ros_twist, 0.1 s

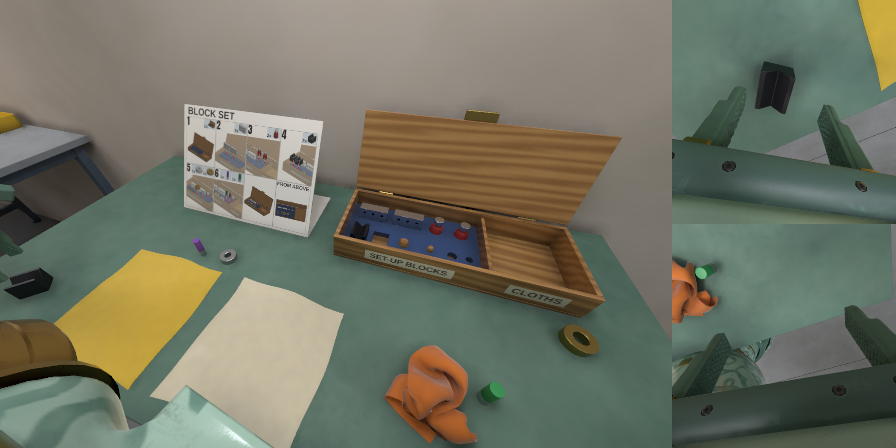R 297 -285 1107, 0 0 -100, 0 -100 0, 110. L 138 770 955, -2 -2 -100, -58 -82 2, 70. Base. Head 26 43. Camera 153 36 1346, 66 32 -68, 43 -90 0

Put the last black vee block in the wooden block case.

right_twist: {linear: {x: 0.000, y: 0.000, z: 0.000}, angular: {x: 0.00, y: 0.00, z: 0.00}}
right_gripper: {position: 0.110}
left_twist: {linear: {x: -0.007, y: 0.013, z: -0.008}, angular: {x: 0.00, y: 0.00, z: 0.00}}
left_gripper: {position: 0.070}
cmd_vel: {linear: {x: 0.000, y: 0.000}, angular: {z: 0.00}}
head: {pan: 0.00, tilt: 0.00}
